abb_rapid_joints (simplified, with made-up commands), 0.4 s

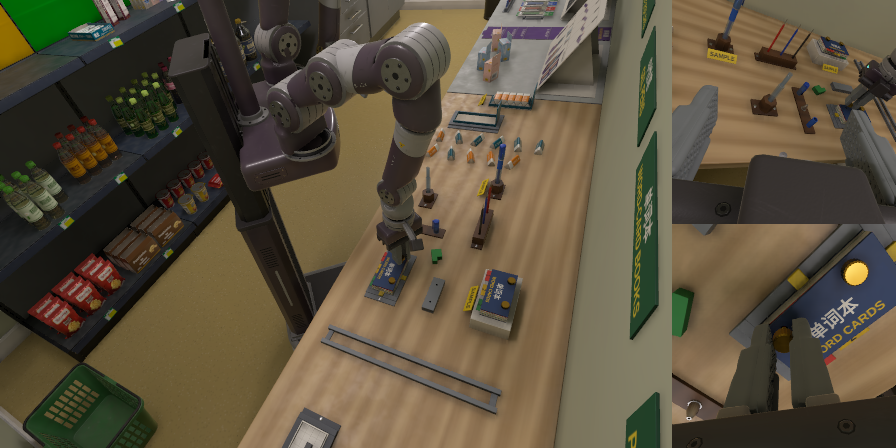R joints 53 58 4 136 1 -17 -160, 204 -382 53, -1 0 -100, -96 -28 1, 15. L joints 26 14 55 126 -86 -74 5, 299 66 258, 41 -87 -29, -81 -49 33, 94. Torso joints 843. Base. Camera 39 -976 813, 3 71 -71, 96 -22 -17
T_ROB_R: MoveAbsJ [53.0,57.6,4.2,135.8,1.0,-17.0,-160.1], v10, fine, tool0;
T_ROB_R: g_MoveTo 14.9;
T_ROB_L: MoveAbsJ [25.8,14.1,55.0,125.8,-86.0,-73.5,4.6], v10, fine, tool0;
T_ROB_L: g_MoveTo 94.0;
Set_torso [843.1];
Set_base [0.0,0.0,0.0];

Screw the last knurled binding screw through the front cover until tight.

T_ROB_R: MoveAbsJ [53.0,59.1,4.6,134.6,1.0,-17.9,-160.1], v30, fine, tool0;
T_ROB_R: g_MoveTo 9.0;
